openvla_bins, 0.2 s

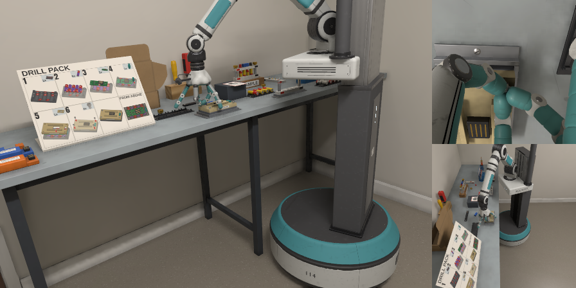R -63 -167 1417, 8 94 34, 28 -35 90, 3, tips 0 -10 134, 102 -33 139, 7 8 131, -6 6 133, -94 -31 143. Base. Camera 1183, -8 -94 -34

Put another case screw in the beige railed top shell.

128 127 128 128 128 128 7 128 127 128 128 128 128 128 129 128 127 129 128 128 128 128 128 128 128
